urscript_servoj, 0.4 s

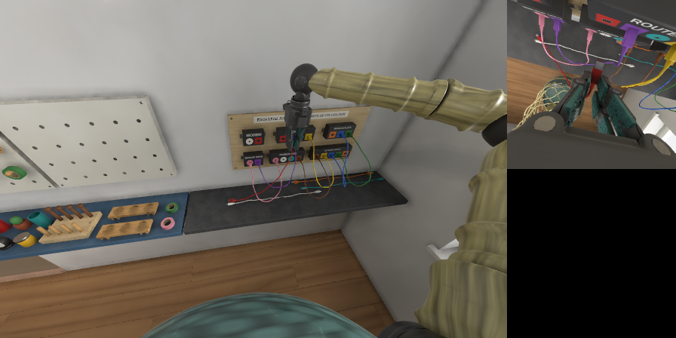R joints 118 52 75 109 -71 -91 55, 687 -239 1073, 0 1 -100, 0 -100 -1, 14. Torso joints 575. Base. Camera 134 -11 1433, 76 -10 -65, -13 -99 0
servoj([2.0619, 0.9125, 1.3081, 1.8960, -1.2426, -1.5938, 0.9533])
rq_move(223)
set_torso([0.575])
set_base([0.000, 0.000, 0.0000])

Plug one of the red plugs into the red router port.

servoj([2.0407, 0.8686, 1.3120, 1.8130, -1.2594, -1.5915, 0.8912])
rq_move(255)
